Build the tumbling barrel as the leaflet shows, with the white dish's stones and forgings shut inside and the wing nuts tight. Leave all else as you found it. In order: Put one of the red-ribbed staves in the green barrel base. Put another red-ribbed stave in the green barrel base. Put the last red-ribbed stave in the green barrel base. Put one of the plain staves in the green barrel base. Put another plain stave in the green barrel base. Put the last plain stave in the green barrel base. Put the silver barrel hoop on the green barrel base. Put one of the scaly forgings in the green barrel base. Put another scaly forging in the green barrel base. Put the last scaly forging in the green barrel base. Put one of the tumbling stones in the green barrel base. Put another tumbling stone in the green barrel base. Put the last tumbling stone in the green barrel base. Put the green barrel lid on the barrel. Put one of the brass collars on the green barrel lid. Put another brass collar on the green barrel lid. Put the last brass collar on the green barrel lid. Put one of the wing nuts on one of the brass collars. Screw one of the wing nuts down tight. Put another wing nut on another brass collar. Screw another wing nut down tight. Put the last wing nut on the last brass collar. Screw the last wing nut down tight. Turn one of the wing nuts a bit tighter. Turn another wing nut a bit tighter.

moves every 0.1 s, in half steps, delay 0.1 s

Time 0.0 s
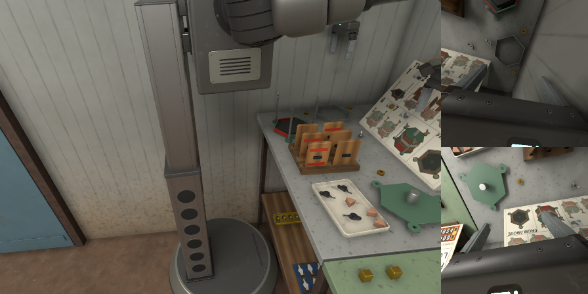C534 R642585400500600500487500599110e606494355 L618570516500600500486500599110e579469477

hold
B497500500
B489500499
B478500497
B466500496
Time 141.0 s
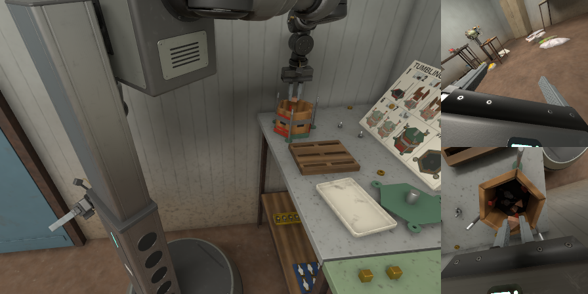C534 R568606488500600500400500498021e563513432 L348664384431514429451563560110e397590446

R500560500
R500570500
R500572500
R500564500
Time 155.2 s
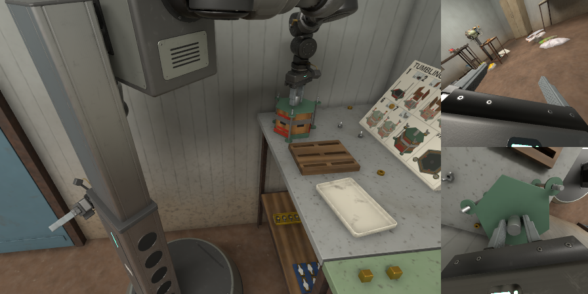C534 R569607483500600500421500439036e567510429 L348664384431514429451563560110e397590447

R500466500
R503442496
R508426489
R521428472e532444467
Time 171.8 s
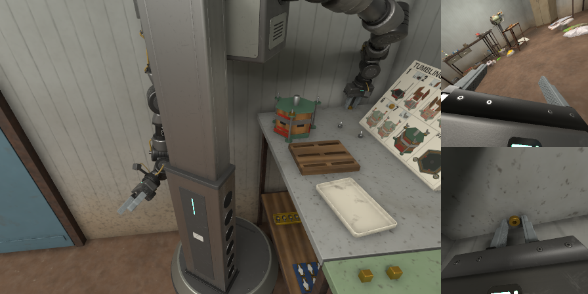C534 R650637527498597526400500492023e628533464 L404664399451514414438563546110e436590472

hold
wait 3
R495490496
R489476492e525474479
R473460480499500503500
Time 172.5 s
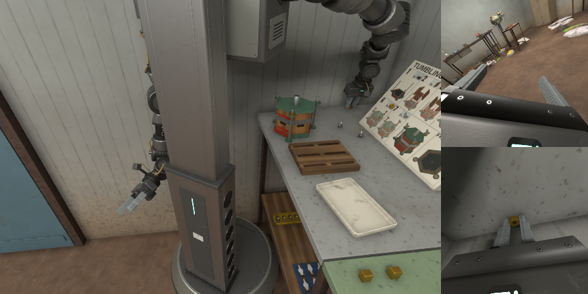C534 R650636527498597526400500492021e629533463 L404664399451514414438563546110e436590472

R455448467
R436440453498498505500
R418436442498496505500
R410436435498490505500e537458434
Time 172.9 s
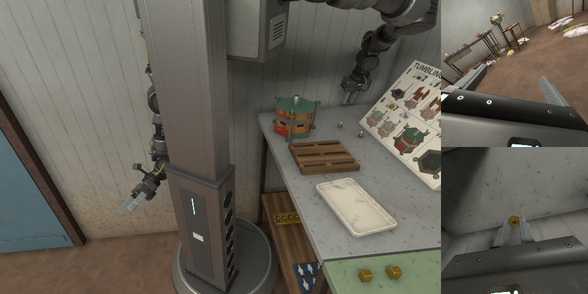C534 R637623518496597525400498491021e640523448 L404664399451514414438563546110e436590472

R406438432497484504500
R406438432498476501500
R407440434500468500500
R407438434500464500500
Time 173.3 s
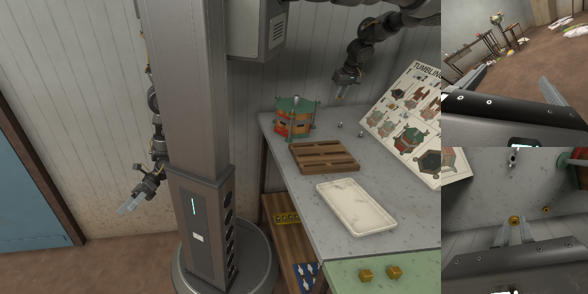C534 R619611505492597524403498476021e645516437 L404664399451514414438563546110e436590472

R406440432499462498500
R408446436501464497500e508474485
R412456438502464499500e503478494
R428474448500470500500
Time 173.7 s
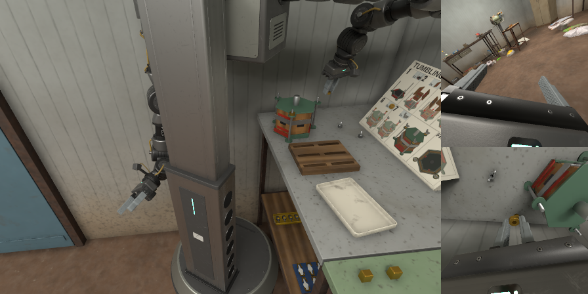C534 R600599492488597523412500453021e647510433 L404664399451514414438563546110e436590472

R444488460500476500500
R467502477500486500500
R485506490
R494506497
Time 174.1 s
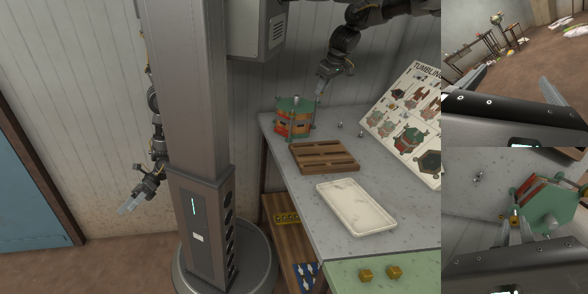C534 R593598486485597521418500443021e646511433 L404664399451514414438563546110e436590472

hold
hold
hold
hold
R501504502500498500500
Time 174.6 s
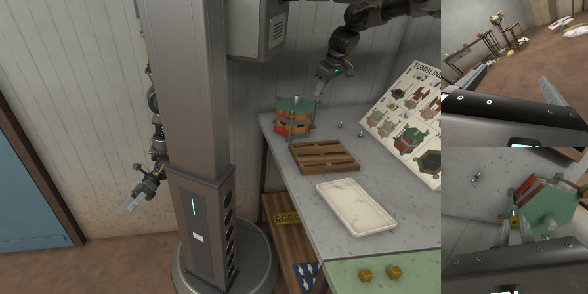C534 R592599486485597521418500443021e646511433 L404664399451514414438563546110e436590472

R499508503
R499510503
R501510502
R500510500
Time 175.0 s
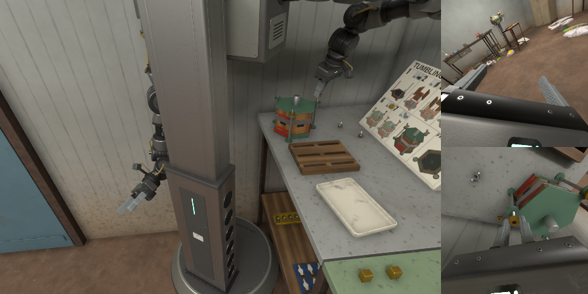C534 R592601486485597521418500442021e646513433 L404664399451514414438563546110e436590472

R500508500
hold
R500502500
hold
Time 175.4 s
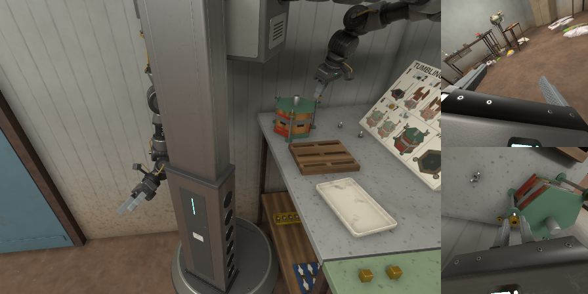C534 R592602486485597521418500442021e646513433 L404664399451514414438563546110e436590472

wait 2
R500504500
R500508500
R499516498
R500520500
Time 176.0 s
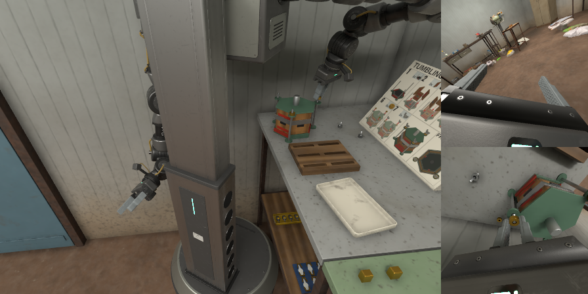C534 R592604486485597521418500442021e646515433 L404664399451514414438563546110e436590472

R500518500
R500512500500500500510
R500506500
hold
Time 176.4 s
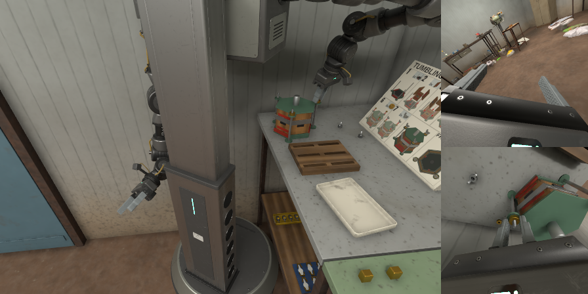C534 R592607486485597521418500442031e645517433 L404664399451514414438563546110e436590472

hold
R500500500
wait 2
R500488500
R497474504
R490468519
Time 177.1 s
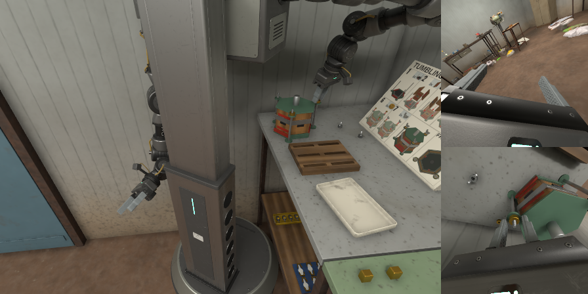C534 R592605486485597521418500442031e645516433 L404664399451514414438563546110e436590472

R481472536503502501503
R476490561504504503500
R476516581505504504500
R488548591505502504500e476530561
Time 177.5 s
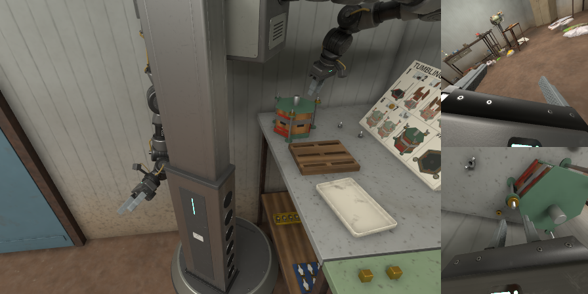C534 R589601495484596523417500444034e644514440 L404664399451514414438563546110e436590472

R503570589506502503500
R520588578506504503500
R529596562
R531588545505502502500
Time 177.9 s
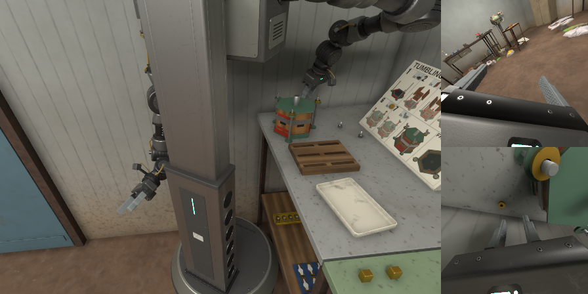C534 R591619514482595527416499445034e638526451 L404664399451514414438563546110e436590472

R526572531
R517550518
R509530509
hold
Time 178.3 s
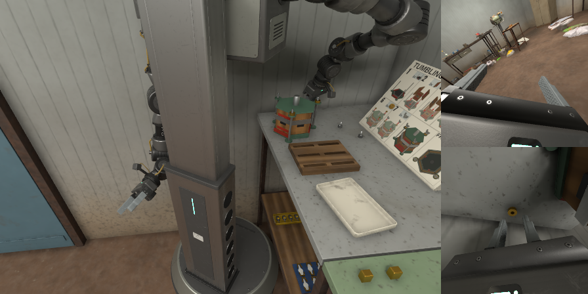C534 R594630519481594528416500446034e634533453 L404664399451514414438563546110e436590472

R502504499
R502500499
hold
hold
R499512503e497502506
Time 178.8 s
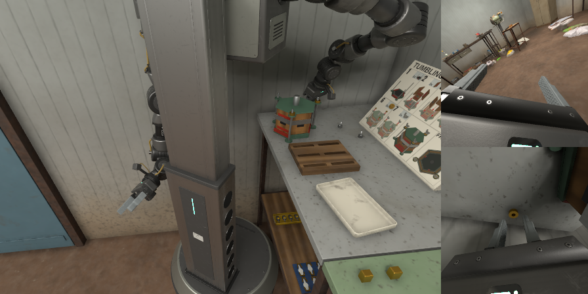C534 R595631519482594529416500446034e634533453 L404664399451514414438563546110e436590472

R499526503e492510507
R499530503e489516506
R502526499500502500466e492514502
hold
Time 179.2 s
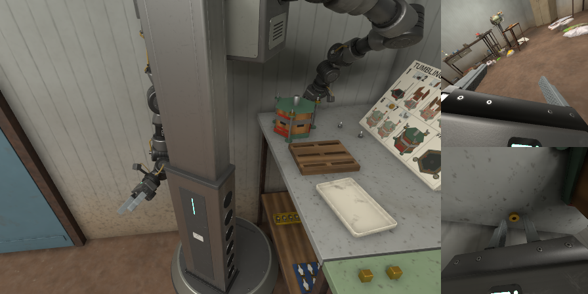C534 R595635519482594529416500446034e632535454 L404664399451514414438563546110e436590472

R500504500
R498500501
hold
hold
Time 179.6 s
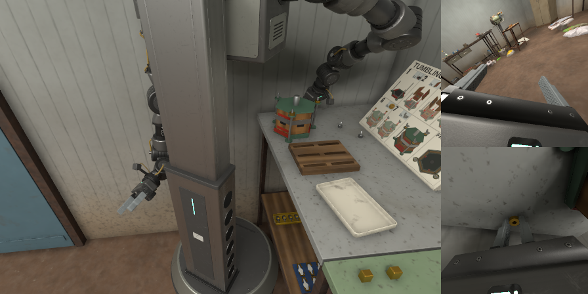C534 R595637519482594529416500446020e632536454 L404664399451514414438563546110e436590472

hold
R496486497500498500500
R491470496500496500500
R477444492500492500500
R463426482500488500500
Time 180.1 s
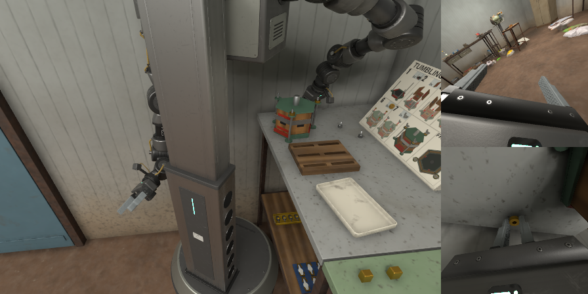C534 R593633519481594529417500445020e634533454 L404664399451514414438563546110e436590472

R445406475498482501500
R431398469498478501500e513446516
R419398464497474499500e506444528
R410408460497470499500e499452537
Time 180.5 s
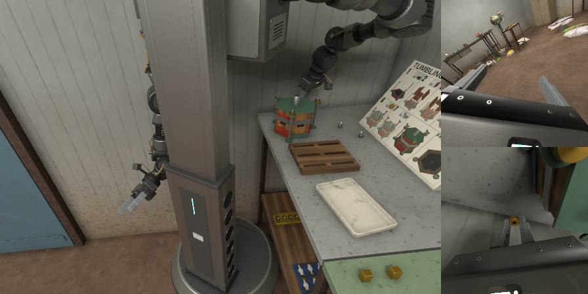C534 R584616514478594527423500436020e637525454 L404664399451514414438563546110e436590472

R404424457498468501500e488464545
R401440456500468500500e478474555
R415464462500472500500e474486553
R434484470499478503500
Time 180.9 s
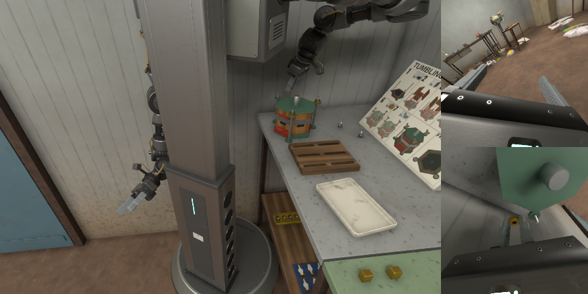C534 R565600506474594521438501422020e635517463 L404664399451514414438563546110e436590472

R458496482499486503500
R481504490
hold
hold
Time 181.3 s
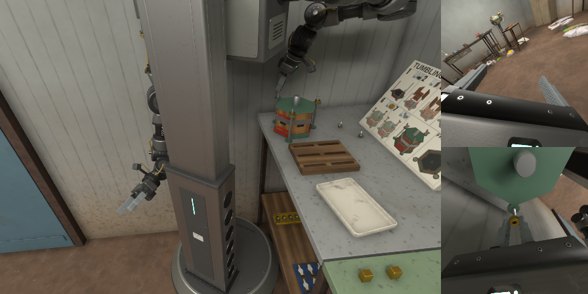C534 R555599501471594518447500415020e631518468 L404664399451514414438563546110e436590472

R498500501
hold
hold
hold
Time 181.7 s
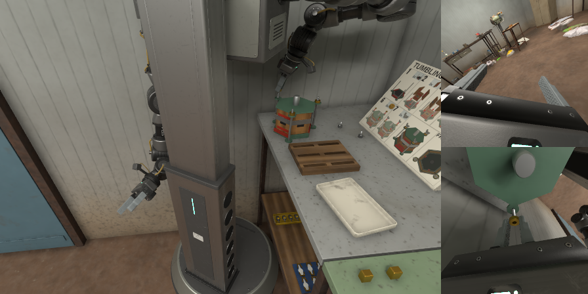C534 R555599501471594518447500415020e631518468 L404664399451514414438563546110e436590472

R502504499
R500508500
R500510500
R499510498
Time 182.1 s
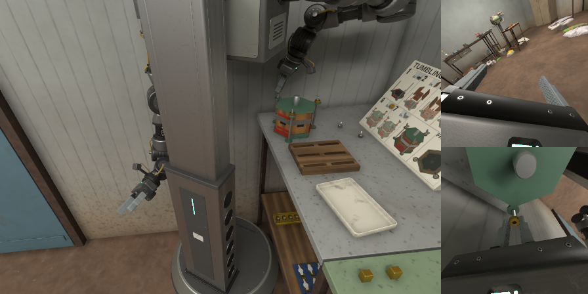C534 R555600501471594518447500415020e631519468 L404664399451514414438563546110e436590472

R499510498
R500508500
hold
R500502500
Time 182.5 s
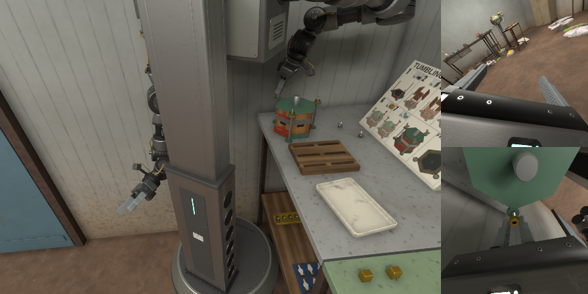C534 R555602501471594518447500415020e631521468 L404664399451514414438563546110e436590472

hold
hold
hold
R500504500
R500508500
